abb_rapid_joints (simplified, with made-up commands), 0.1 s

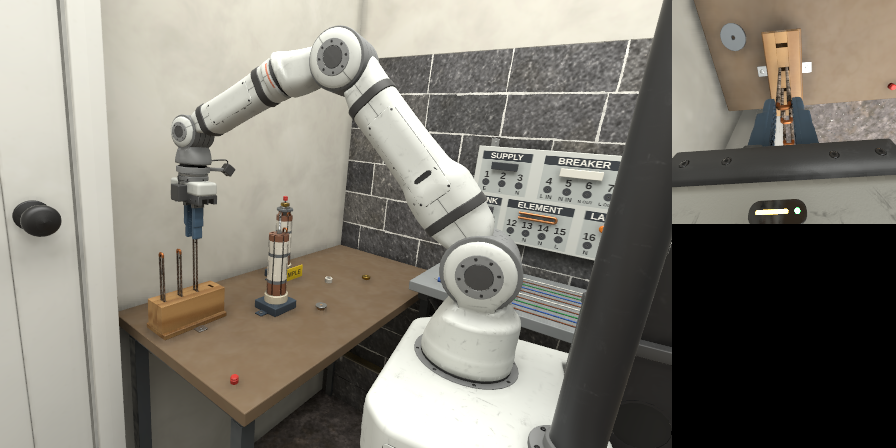R joints -2 36 81 0 63 -78, 672 17 220, 0 0 -100, -98 18 0, 17. Torso joints 449. Base. Camera 42 585 450, 42 -88 -23, -89 -45 9
MoveAbsJ [-1.6,36.1,81.2,0.1,62.9,-78.4], v10, fine, tool0;
g_MoveTo 16.8;
Set_torso [448.6];
Set_base [0.0,0.0,0.0];

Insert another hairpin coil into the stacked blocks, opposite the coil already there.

MoveAbsJ [-1.5,33.7,77.2,0.1,69.4,-78.4], v300, fine, tool0;
g_MoveTo 10.9;
Set_base [0.1,0.0,0.0];
